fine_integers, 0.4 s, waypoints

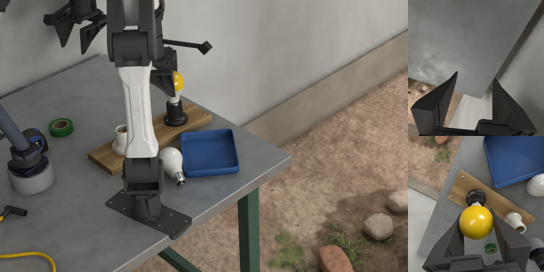R 360 -153 918, -1 0 -100, -85 -52 1, 58. L 389 225 918, -6 2 -100, 0 100 2, 75. Camera -745 -1097 1771, 65 51 -57, 58 -81 -6
35979,-15311,91764,27363,-15320,-69,5775,38863,22506,91776,-56,-30818,-256,7500

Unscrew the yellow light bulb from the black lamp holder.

36099,-15175,91783,30171,-8595,-219,5504,38864,22517,91774,-51,-30817,-256,7500
